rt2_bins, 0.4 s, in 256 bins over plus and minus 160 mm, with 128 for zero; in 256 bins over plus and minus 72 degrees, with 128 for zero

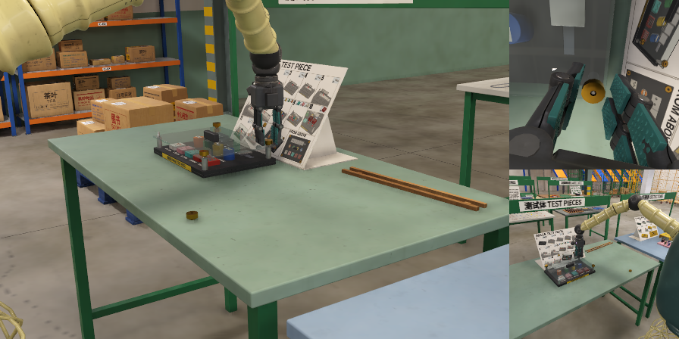R 914 -122 80, 0 0 -100, 88 -47 0, 33. Base. Camera -302 -1289 466, 68 68 -27, 70 -71 -3

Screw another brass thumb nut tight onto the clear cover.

0 128 128 128 128 128 213 178 128 128 128
